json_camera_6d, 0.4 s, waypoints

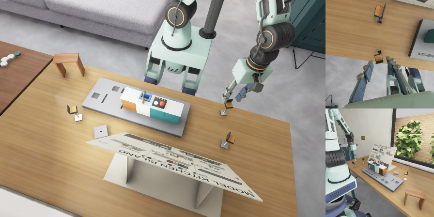R 280 -45 705, -6 51 85, -99 8 -12, 48. Base. Camera 679, 6 -53 -85
{"arm": {"position": [0.280, -0.045, 0.705], "rotation": [0.133, 0.853, -0.504, -0.989, 0.082, -0.123], "gripper": 0.048}, "base": [0.000, 0.000, 0.000]}

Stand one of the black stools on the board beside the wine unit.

{"arm": {"position": [0.281, -0.023, 0.736], "rotation": [0.126, 0.850, -0.512, -0.990, 0.073, -0.123], "gripper": 0.048}, "base": [0.000, 0.000, 0.000]}
